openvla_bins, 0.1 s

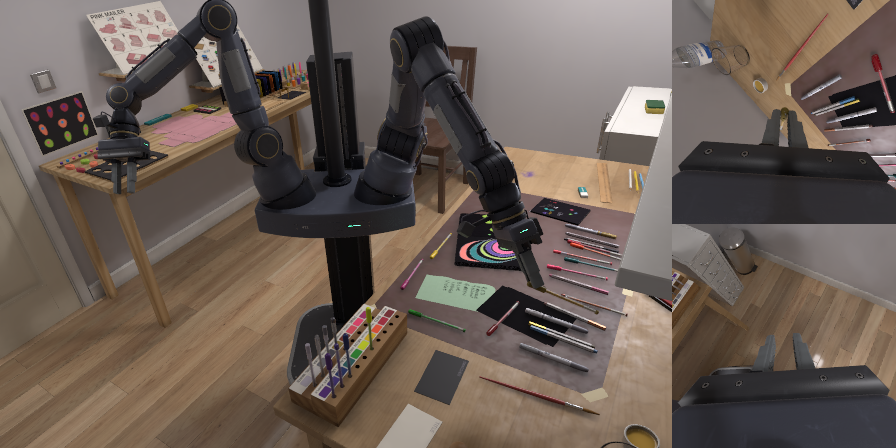R -517 -86 1163, 5 99 -11, -99 6 9, 24. L 382 108 917, 39 92 3, 2 -4 100, 10. Base. Camera 820, -10 -85 -51

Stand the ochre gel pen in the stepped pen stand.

128 128 128 128 128 128 56 113 132 121 122 118 137 0 128 128 128
